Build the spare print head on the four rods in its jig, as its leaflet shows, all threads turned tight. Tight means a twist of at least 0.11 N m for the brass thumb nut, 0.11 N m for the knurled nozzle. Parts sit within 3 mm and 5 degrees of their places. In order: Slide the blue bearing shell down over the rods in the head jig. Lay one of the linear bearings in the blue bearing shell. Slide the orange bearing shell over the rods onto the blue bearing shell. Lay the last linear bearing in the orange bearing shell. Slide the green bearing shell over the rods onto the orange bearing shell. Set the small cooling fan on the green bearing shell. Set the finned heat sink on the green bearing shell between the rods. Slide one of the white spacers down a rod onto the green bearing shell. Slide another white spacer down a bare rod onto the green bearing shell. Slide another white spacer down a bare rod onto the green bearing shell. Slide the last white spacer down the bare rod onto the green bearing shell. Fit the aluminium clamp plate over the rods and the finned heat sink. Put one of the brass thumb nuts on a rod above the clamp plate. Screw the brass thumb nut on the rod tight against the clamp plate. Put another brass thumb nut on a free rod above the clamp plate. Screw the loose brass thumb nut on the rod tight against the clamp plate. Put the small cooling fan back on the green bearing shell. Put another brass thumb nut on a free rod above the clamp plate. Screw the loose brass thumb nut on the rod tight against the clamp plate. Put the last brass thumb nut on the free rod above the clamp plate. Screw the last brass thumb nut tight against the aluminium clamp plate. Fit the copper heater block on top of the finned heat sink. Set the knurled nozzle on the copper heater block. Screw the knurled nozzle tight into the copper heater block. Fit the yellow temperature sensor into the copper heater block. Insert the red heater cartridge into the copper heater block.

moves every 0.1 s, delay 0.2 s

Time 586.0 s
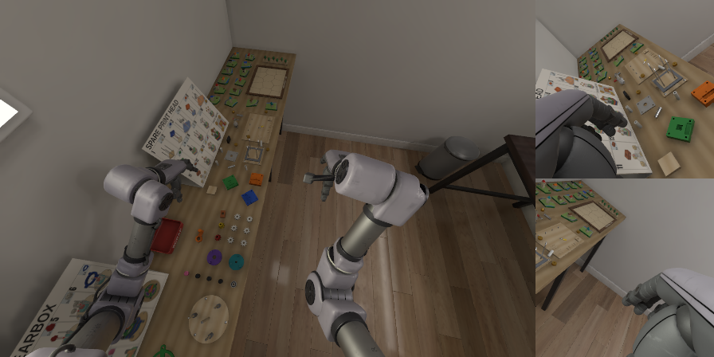C562 R541618314500600500519500598096t515488623i526605624m505606625r484606622l460602603e537635243 L431644323500600500481500402096t515512623i526395624m505394625r484394622l460398603e406643236 E511562

hold
R500498500 L500498500
R500493500e500493500 L500493500e500493500
R500486500e500486499 L500486500e500485499
R500480500e500480500 L500480500e500480500
R500475500e500477503 L500475500e499478503
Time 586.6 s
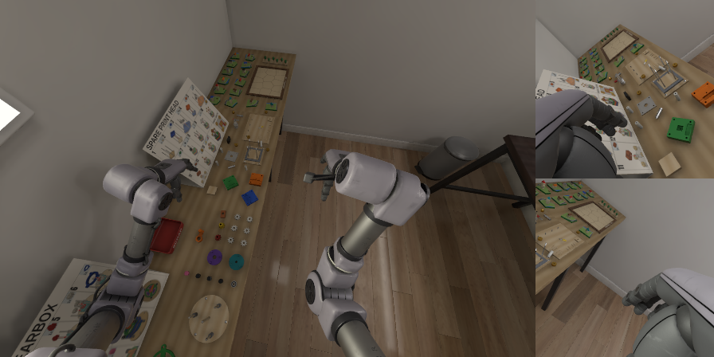C563 R541617314500600500519500598096t515488623i526605624m505606625r484606622l460602603e537635244 L431642323500600500481500402096t515512623i526395624m505394625r484394622l460398603e406643236 E511562

R500474500e500477503 L500475500e499478503
R500478501e500479501 L500478501e500479501
R500481500e500480499 L500480500e500480500
R500480500e500479499 L500480500e500479500
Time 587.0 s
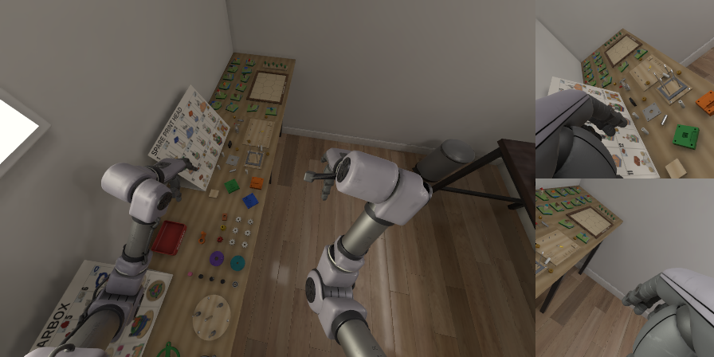C562 R540618316500600500519500598096t515488623i526605624m505606625r484606622l460602603e536637246 L430644325500600500480500402096t515512623i526395624m505394625r484394622l460398603e405645239 E511562

R500478500e500479500 L500479500e500479500
R500479500e500479500 L500479500e500479500
R500480500e500480500 L500479500e500479500
R500479500e500479500 L500479500e500479500
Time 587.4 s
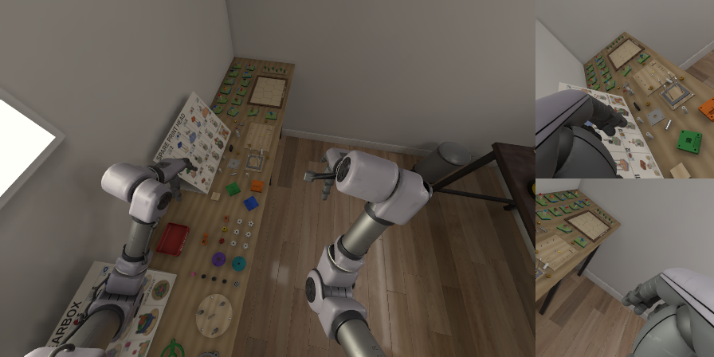C562 R538615318500600500519500598096t515488623i526605624m505606625r484606622l460602603e534635248 L428641327500600500481500402096t515512623i526395624m505394625r484394622l460398603e403643241 E511562

R500479500e500479500 L500480500e500479500
R500480500e500479499 L500480500e500479499
R500484500e499481497 L500483500e501480497
R500489500e499485495 L500488500e502484496
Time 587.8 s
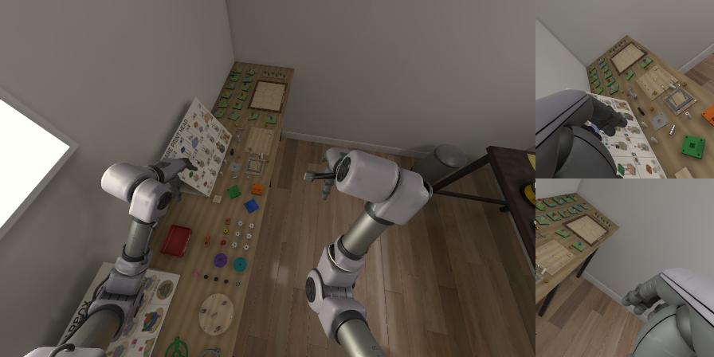C562 R543617313500600500519500598096t515488623i526605624m505606625r484606622l460602603e539636243 L433643322500600500480500402096t515512623i526395624m505394625r484394622l460398603e408644236 E511562

R500496500
hold
hold
hold
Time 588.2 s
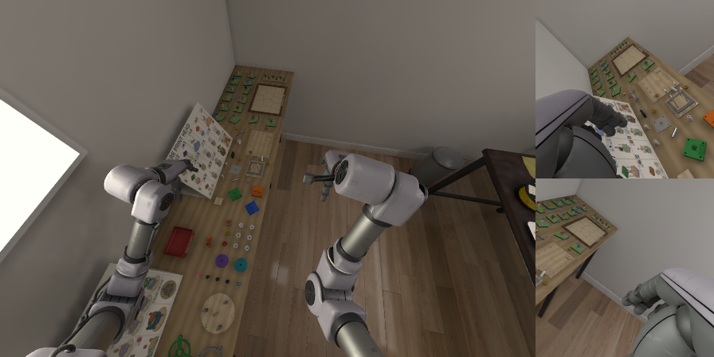C561 R539621316500600500518500598096t515488623i526605624m505606625r484606622l460602603e536638245 L429647324500600500482500402096t515512623i526395624m505394625r484394622l460398603e406646236 E511562

R500499500
hold
R502501500500500499500
R506505500500501497500
R513510500500503495500
R520515500501504493500
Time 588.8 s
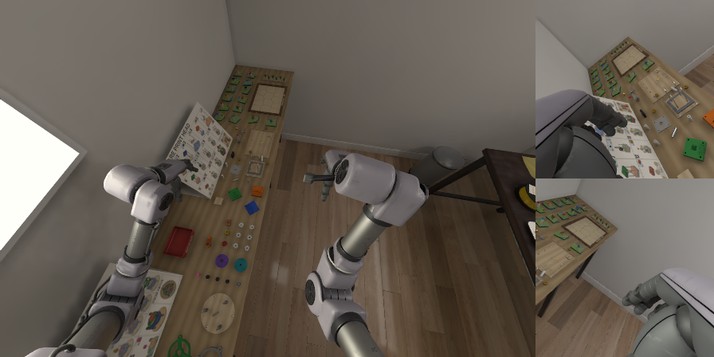C561 R539621316501600500518500598096t515488623i526605624m505606625r484606622l460602603e536638245 L429647324500600500482500402096t515512623i526395624m505394625r484394622l460398603e406646236 E511562

R527520499501505489500
R533524497500505486500
R539527494499506482500
R547529490499506478500
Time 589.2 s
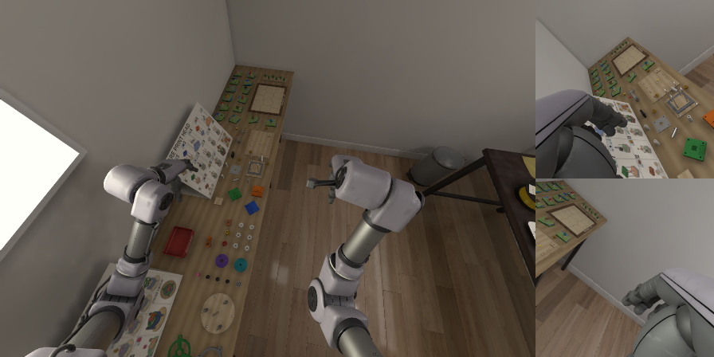C561 R548627316512599500523497597096t515488623i526605624m505606625r484606622l460602603e538642240 L429647324500600500482500402096t515512623i526395624m505394625r484394622l460398603e406646236 E511562

R551528484498505475500
R556526478496504470500
R557522473494503466500
R556517468492501463500
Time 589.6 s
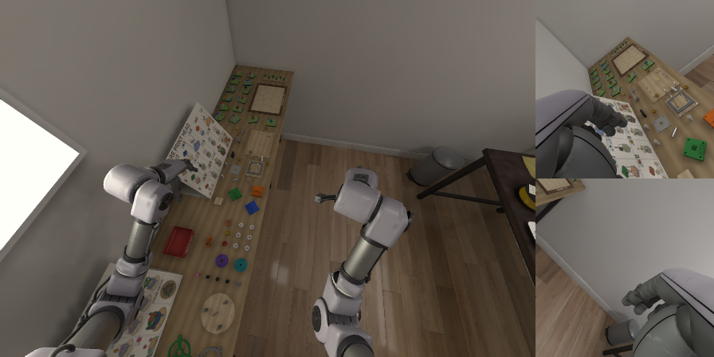C561 R568639312540591497529491595096t515488623i526605624m505606625r484606622l460602603e542649228 L429647324500600500482500402096t515512623i526395624m505394625r484394622l460398603e406646236 E511562

R553509463490499460500
R549502460486496455500
R538494462483493453500
R528488463480489451500
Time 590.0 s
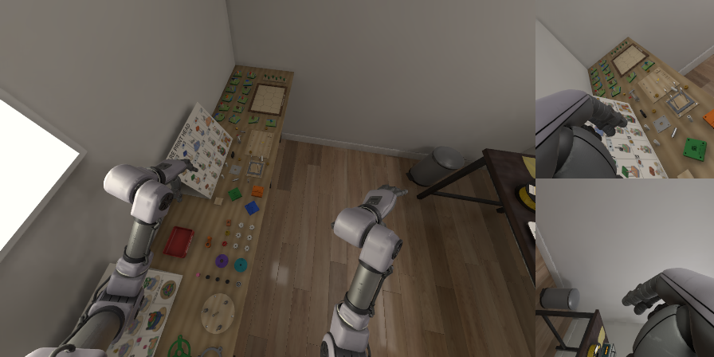C561 R594645298581557488524486596096t515488623i526605624m505606625r484606622l460602603e546655207 L429647324500600500482500402096t515512623i526395624m505394625r484394622l460398603e406646236 E511562

R514485468477486450500
R499484475473483448500
R483482487471481446500
R471476502471481443500
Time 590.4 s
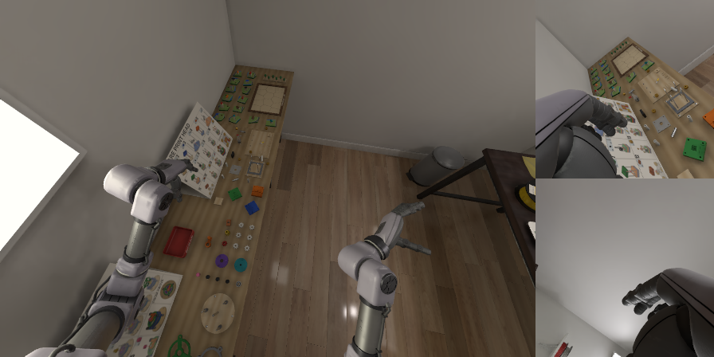C561 R608638284599488496504503600096t515488623i526605624m505606625r484606622l460602603e551654181 L429647324500600500482500402096t515512623i526395624m505394625r484394622l460398603e406646237 E511562

R461472518473484440500
R454472529476488436500
R449477535479491431500
R448486535482492429500
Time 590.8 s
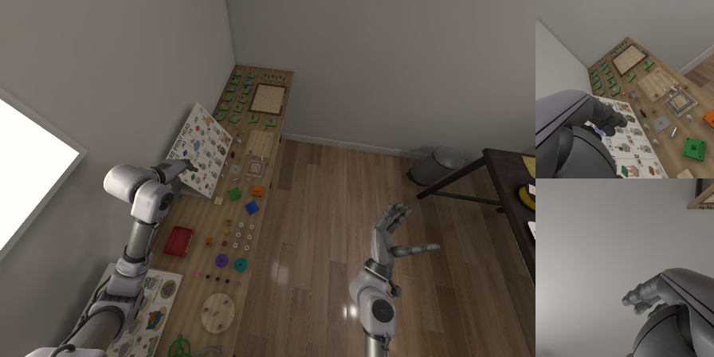C561 R595625285555425538499544590096t515488623i526605624m505606625r484606622l460602603e555650164 L429647324500600500482500402096t515512623i526395624m505394625r484394622l460398603e406646237 E511562

R451499530484493431500
R456513526485494430500
R464525522486493431500
R474533517486493434500
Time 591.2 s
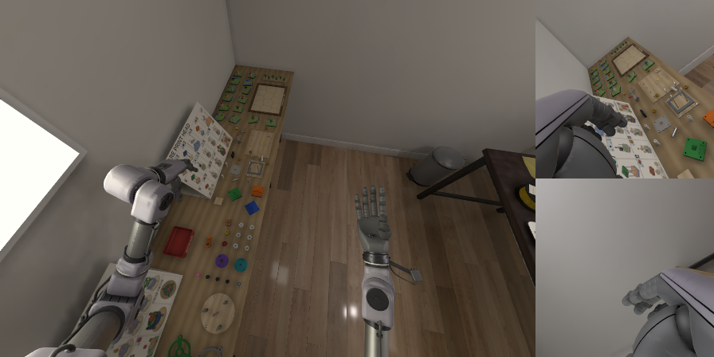C561 R569620300466429561540548578096t515488623i526605624m505606625r484606622l460602603e555652172 L429647324500600500482500402096t515512623i526395624m505394625r484394622l460398603e406646236 E511562

R487538510486492439500
R497542505485491442500
R507540500485491446500
R514538495485490450500
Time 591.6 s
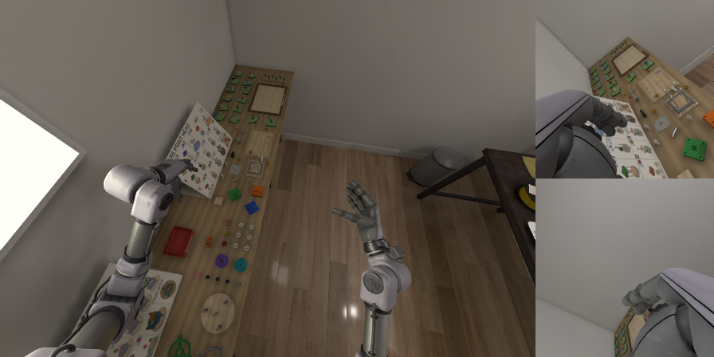C561 R556636307422502562562509578096t515488623i526605624m505606625r484606622l460602603e556654181 L429647324500600500482500402096t515512623i526395624m505394625r484394622l460398603e406646236 E511562

R520533491484490455500
R524528488484490460500
R524523486484490466500
R525518484484491470500
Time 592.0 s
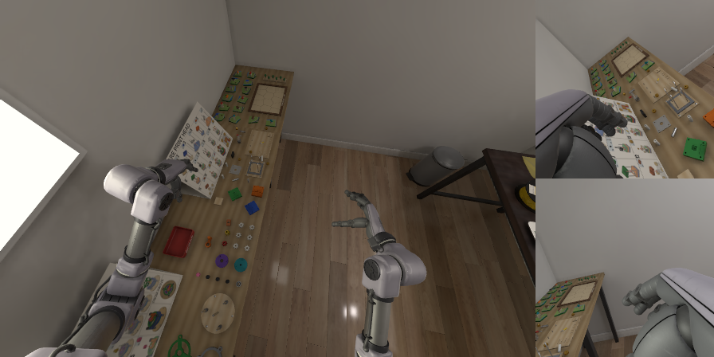C561 R562655305442569543547485587096t515488623i526605624m505606625r484606622l460602603e558655188 L429647324500600500482500402096t515512623i526395624m505394625r484394622l460398603e406646236 E511562

R524513484485492474500
R521509484486493479500
R519506485488494483500
R516503488490496486500
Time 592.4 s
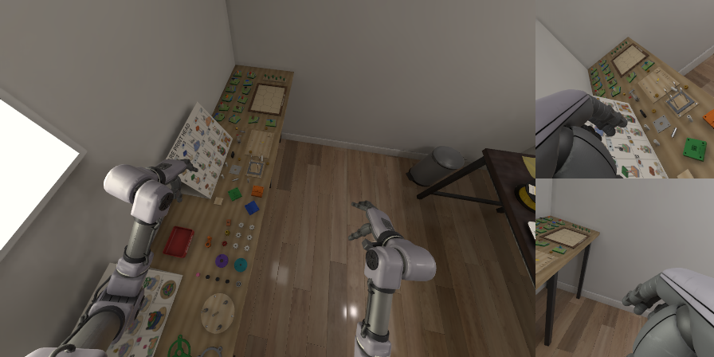C561 R574664297476595519528488595096t515488623i526605624m505606625r484606622l460602603e558655194 L429647324500600500482500402096t515512623i526395624m505394625r484394622l460398603e406646236 E511562

R512502490492497489500
R507501493494498493500
R505500496496499496500
R502500499
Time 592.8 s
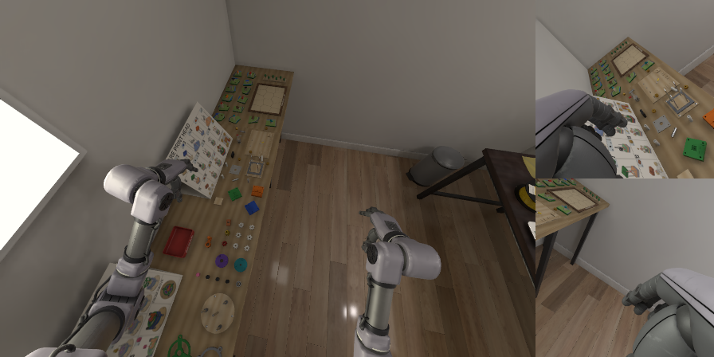C561 R582666291496600503520497598096t515488623i526605624m505606625r484606622l460602603e558655197 L429647324500600500482500402096t515512623i526395624m505394625r484394622l460398603e406646236 E511562

hold
hold
L501509491
R500500500500499500500 L501519483
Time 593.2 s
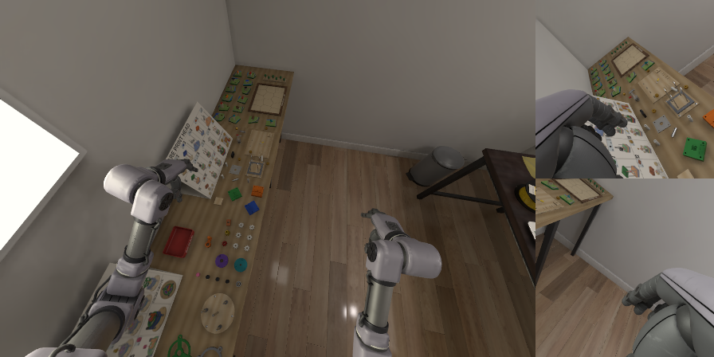C561 R584667290500600500519500598096t515488623i526605624m505606625r484606622l460602603e558655198 L429647324500600500482500402096t515512623i526395624m505394625r484394622l460398603e406646236 E511562

L501527475
L501529473
R499500500 L501531472
L501531472
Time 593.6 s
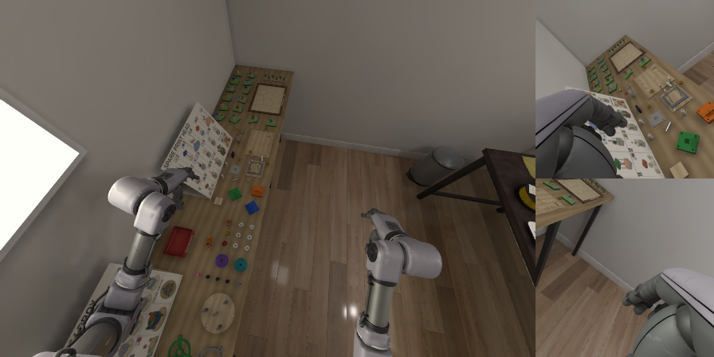C561 R584667290500600500518500598096t515488623i526605624m505606625r484606622l460602603e559655198 L430654317500600500482500402096t515512623i526395624m505394625r484394622l460398603e405648227 E511562

L501529474
L500524478
R500500500 L500518484
L500513488
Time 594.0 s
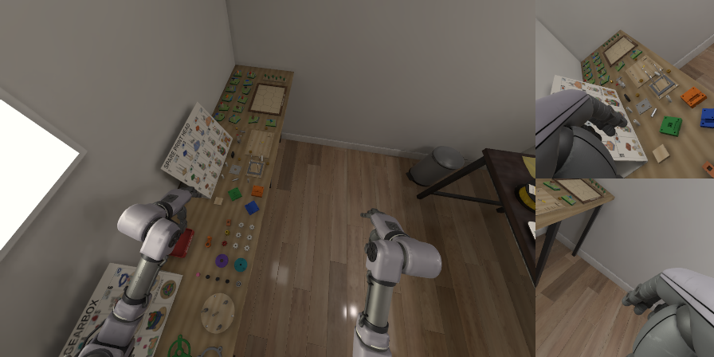C561 R583667290500600500518500598096t515488623i526605624m505606625r484606622l460602603e558655198 L430667306500600500482500402096t515512623i526395624m505394625r484394622l460398603e406649209 E511562

L501507494
hold
hold
hold
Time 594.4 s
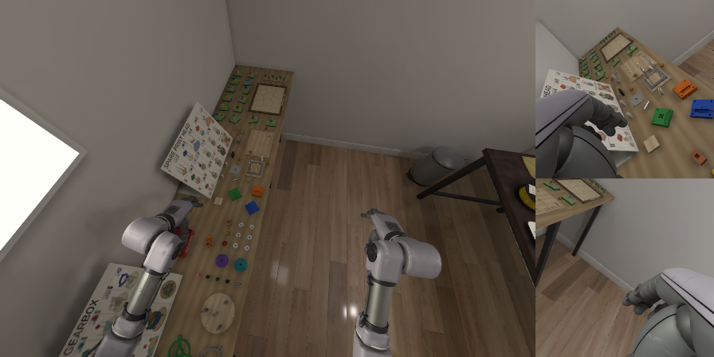C561 R583667290500600500518500598096t515488623i526605624m505606625r484606622l460602603e558655198 L430672300500600500482500402096t515512623i526395624m505394625r484394622l460398603e408648201 E511562

hold
B500498502
B501494506
B501489511
B502485515
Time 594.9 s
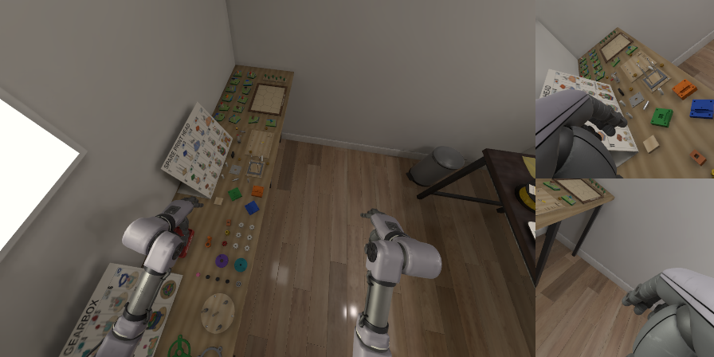C561 R583667290500600500518500598096t515488623i526605624m505606625r484606622l460602603e559655198 L430672300500600500482500402096t515512623i526395624m505394625r484394622l460398603e408649201 E511562

B503480520
B503476524
B504472529
B505468532
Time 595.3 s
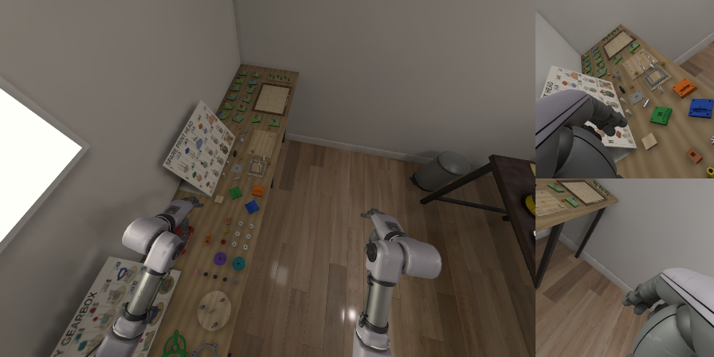C562 R584666286500600500519500598096t515488623i526605624m505606625r484606622l460602603e559654194 L431672298500600500481500402096t515512623i526395624m505394625r484394622l460398603e408648199 E511562

B505464536
L501500500 B506460541
B507456544
B508453548
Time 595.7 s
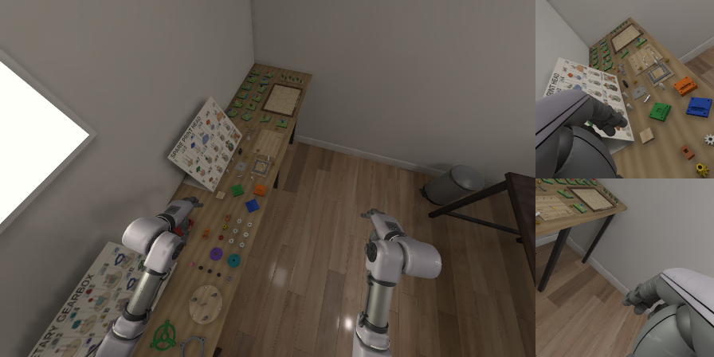C561 R584665291500600500519500598096t515488623i526605624m505606625r484606622l460602603e560654199 L431671302500600500481500402096t515512623i526395624m505394625r484394622l460398603e410647202 E511562

B508449552
B509446555
B510442558
B510440561
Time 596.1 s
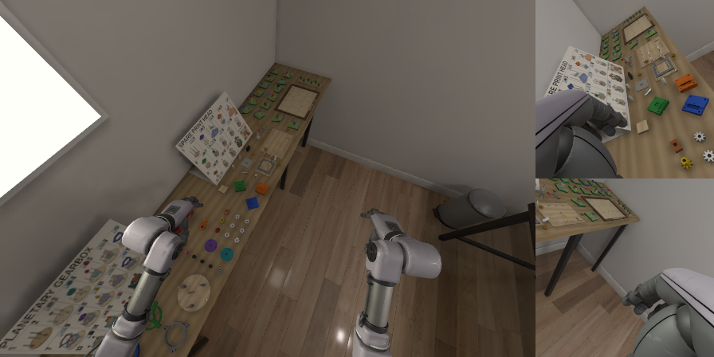C562 R585668288500600500518500598096t515488623i526605624m505606625r484606622l460602603e560657196 L432674298500600500482500402096t515512623i526395624m505394625r484394622l460398603e409650199 E511562

B510439563
B511436565
B512432569
B513431570
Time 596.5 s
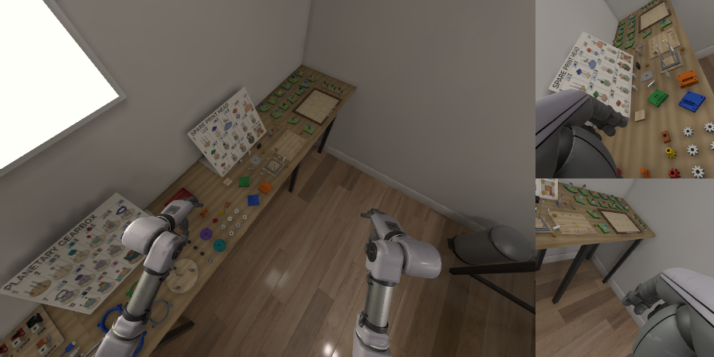C562 R587668291500600500517500599096t515488623i526605624m505606625r484606622l460602603e563657199 L433674300500600500483500401096t515512623i526395624m505394625r484394622l460398603e412650200 E511562

B513430571
B513429572
B513428573
B514427575
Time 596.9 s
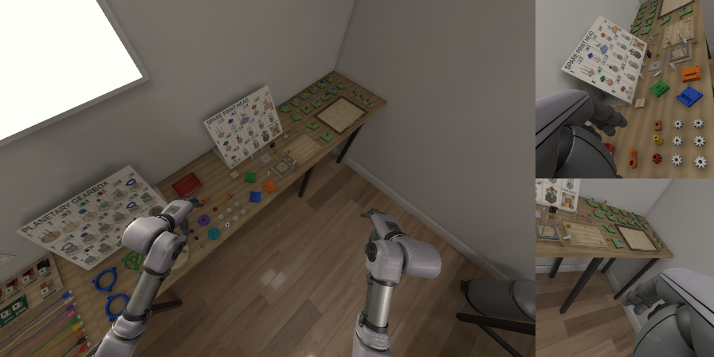C561 R588663290500600500517500599096t515488623i526605624m505606625r484606622l460602603e564652198 L436669299500600500483500402096t515512623i526395624m505394625r484394622l460398603e413645200 E511562

B514425576
B514426575
B514425577
B514424578
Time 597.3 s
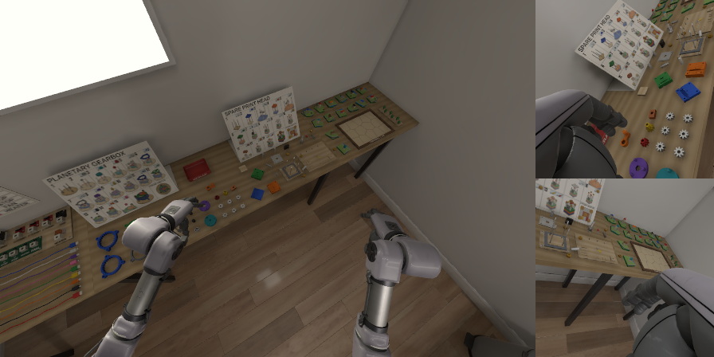C562 R583670286500600500516500599096t515488623i526605624m505606625r484606622l460602603e559658193 L430675293500600500483500401096t515512623i526395624m505394625r484394622l460398603e408651194 E511562

B514425576
B514424577
B513427575
B513428574
